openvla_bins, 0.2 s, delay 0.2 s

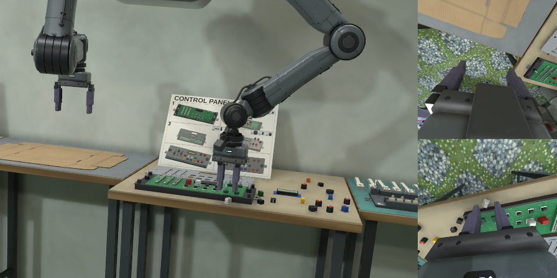R 54 137 1350, -8 98 16, -97 -11 22, 32. L -446 -101 1537, -8 98 16, 99 9 -5, 94. Base. Camera 401, 8 -98 -16

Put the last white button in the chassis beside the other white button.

128 129 128 128 129 128 88 128 128 128 128 128 128 255 128 128 128
